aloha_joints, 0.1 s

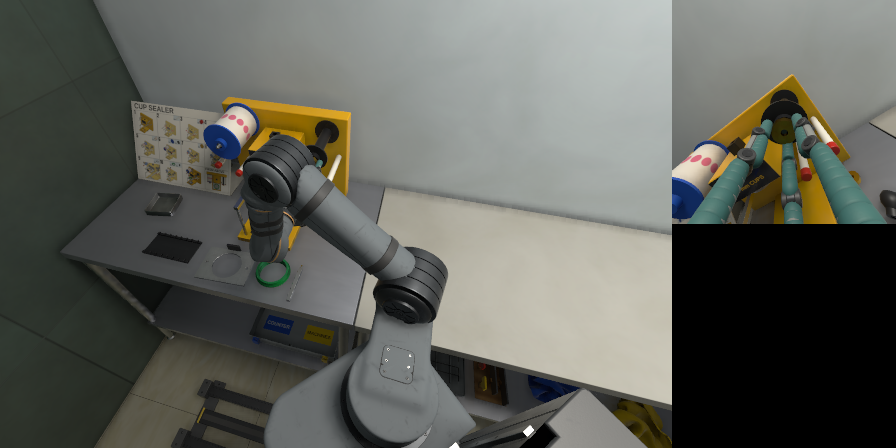R joints 47 -80 50 122 -136 107 -48, 635 -160 286, 70 -71 0, -71 -70 10, 35. Torso joints 773. Base. Head -31 48. Camera 7 128 804, 57 -34 -75, -51 -86 0
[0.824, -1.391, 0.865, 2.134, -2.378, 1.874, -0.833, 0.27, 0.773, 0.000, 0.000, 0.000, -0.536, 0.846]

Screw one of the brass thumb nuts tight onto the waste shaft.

[0.898, -1.470, 0.874, 2.082, -2.360, 1.852, -0.389, 0.19, 0.773, 0.000, 0.000, 0.000, -0.536, 0.846]
